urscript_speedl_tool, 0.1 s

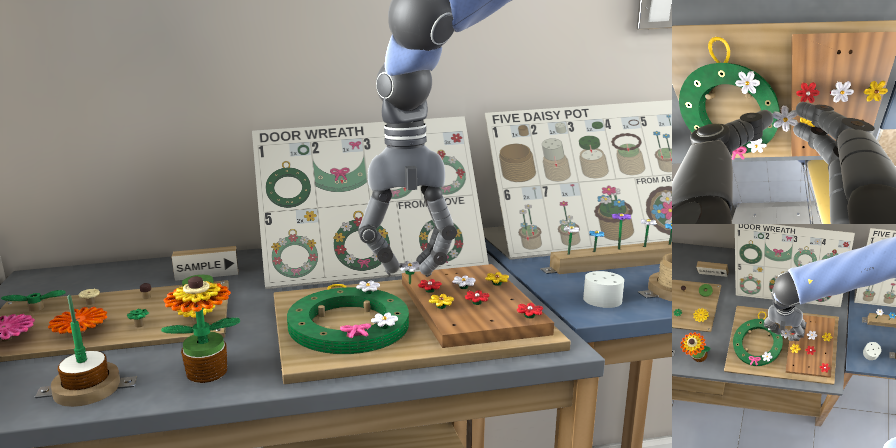R 94 339 870, 1 100 0, 100 -1 6, 28, tips 0 -26 176, 15 25 178, -15 25 178. Camera 442, -1 30 95, 100 5 0

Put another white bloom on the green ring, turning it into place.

speedl(in_tool([0.050, -0.209, -0.003, 0.00, -0.03, -0.75]), a=5)
rq_move(233)
set_thumb([0.000, 0.000, 0.000])
set_index([0.000, 0.000, 0.000])
set_middle([0.000, 0.000, 0.000])
